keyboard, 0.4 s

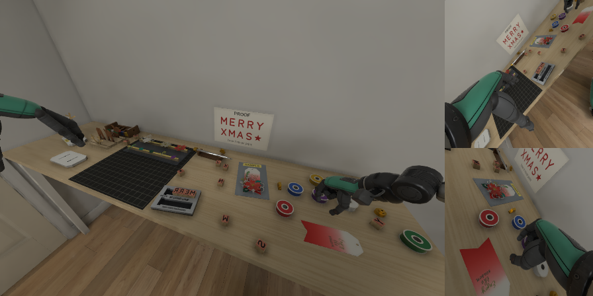R 336 406 304, 0 100 1, -30 -1 95, 22, tips 15 21 124, 15 72 125, 6 43 74, -10 40 66, -21 39 59. L -364 174 250, 0 100 0, -63 0 -77, 96, tips 15 12 123, 21 -106 124, 4 -106 125, -13 -107 122, -28 -104 102. Base. Head -5 26. Camera 475, 1 54 84, 100 -1 0

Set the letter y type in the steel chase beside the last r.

R> d101 f6 s18 q4 x1
